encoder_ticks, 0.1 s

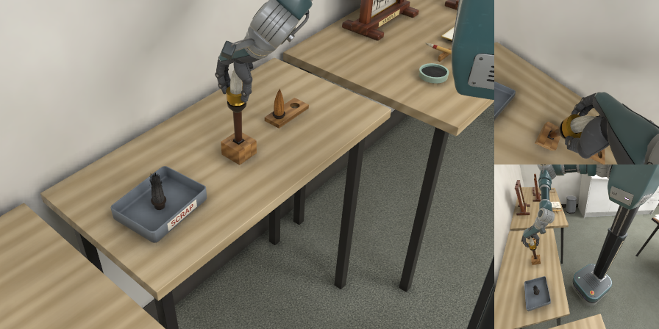R joints 77 51 -114 105 -150 66 -71, 529 -227 179, 0 1 -100, 88 -48 -1, 38, tips 15 20 124, 24 73 125, 6 74 125, -10 43 56, -22 42 51. Torso joints 841. Base. Camera 129 788 892, 27 -71 -65, -94 -33 -3
2920,2630,754,3244,341,2799,1239,38,15,20,124,24,73,125,6,74,125,-10,43,56,-22,42,51,841,0,0,2048

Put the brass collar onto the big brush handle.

2886,2549,813,3179,443,2991,1431,24,17,48,116,22,60,122,6,60,120,-10,43,56,-21,41,51,842,0,0,2048
